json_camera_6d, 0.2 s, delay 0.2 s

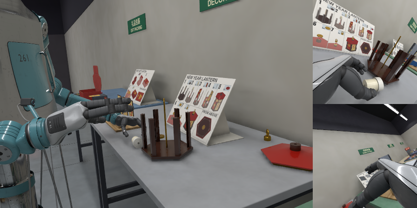R -97 19 560, 76 -5 64, 59 -33 -73, 96, tips 15 -12 123, 21 106 124, 4 106 125. L -97 130 1123, 29 59 -76, -96 12 -27, 57, tips 15 -11 124, 21 -83 126, 4 -83 125. Base. Camera 385, -7 -98 -19
{"right": {"position": [-0.097, 0.019, 0.560], "rotation": [-0.247, -0.942, 0.225, 0.595, -0.331, -0.733], "gripper": 0.096, "thumb": [0.015, -0.012, 0.123], "index": [0.021, 0.106, 0.124], "middle": [0.004, 0.106, 0.125]}, "left": {"position": [-0.097, 0.130, 1.123], "rotation": [0.070, -0.802, -0.593, -0.956, 0.116, -0.271], "gripper": 0.057, "thumb": [0.015, -0.011, 0.124], "index": [0.021, -0.083, 0.126], "middle": [0.004, -0.083, 0.125]}, "base": [0.000, 0.000, 0.000]}

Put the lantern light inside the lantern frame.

{"right": {"position": [-0.097, 0.019, 0.560], "rotation": [-0.247, -0.942, 0.225, 0.595, -0.331, -0.732], "gripper": 0.096, "thumb": [0.015, -0.012, 0.123], "index": [0.021, 0.106, 0.124], "middle": [0.004, 0.106, 0.125]}, "left": {"position": [-0.091, 0.155, 1.117], "rotation": [0.070, -0.802, -0.593, -0.956, 0.117, -0.270], "gripper": 0.043, "thumb": [0.016, -0.018, 0.124], "index": [0.021, -0.079, 0.125], "middle": [0.004, -0.080, 0.125]}, "base": [0.000, 0.000, 0.000]}
